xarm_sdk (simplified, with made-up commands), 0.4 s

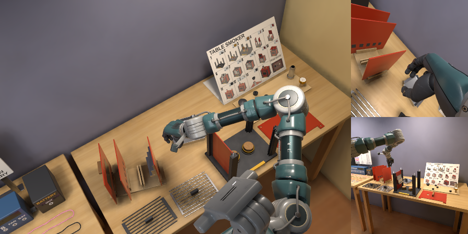R 583 -97 259, 4 2 -100, 96 29 5, 30, tips 14 24 124, 24 70 125, 6 69 125, -10 40 66, -21 39 59. Base. Camera -116 217 1477, 53 -26 -81, -54 -84 -9
arm.set_servo_cartesian([583.4, -97.3, 259.0, 177.4, -0.2, 107.0])
arm.set_gripper_position(270)
arm.move_thumb(14.5, 24.1, 124.0)
arm.move_index(23.5, 69.7, 125.5)
arm.move_middle(5.9, 69.3, 125.2)
arm.move_ring(-10.1, 40.2, 65.9)
arm.move_little(-21.3, 39.2, 59.3)
base.move(0.0, 0.0, 0.0)

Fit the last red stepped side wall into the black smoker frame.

arm.set_servo_cartesian([600.4, -68.4, 258.6, 177.9, -0.3, 124.9])
arm.set_gripper_position(271)
arm.move_thumb(14.5, 23.6, 124.7)
arm.move_index(23.5, 69.8, 125.5)
arm.move_middle(5.9, 69.3, 125.9)
arm.move_little(-21.0, 39.1, 58.8)
base.move(0.0, -0.1, 0.0)
